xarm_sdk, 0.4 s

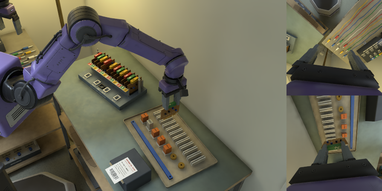R 361 -628 187, 0 -1 -100, -82 57 0, 43. L 443 217 266, 0 0 -100, 0 100 0, 94. Base. Camera -435 -858 1018, 66 29 -69, 40 -91 0
right.set_servo_cartesian([360.8, -628.2, 187.5, -179.9, -0.3, -124.9])
right.set_gripper_position(386)
left.set_servo_cartesian([443.2, 216.6, 266.3, 179.9, 0.0, -179.9])
left.set_gripper_position(850)
base.move(0.0, 0.0, 0.0)

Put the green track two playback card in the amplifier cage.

right.set_servo_cartesian([423.3, -517.5, 203.1, -180.0, -0.3, -120.6])
right.set_gripper_position(268)
left.set_servo_cartesian([443.2, 216.6, 266.2, 180.0, 0.0, -179.9])
base.move(0.2, 0.0, 0.0)
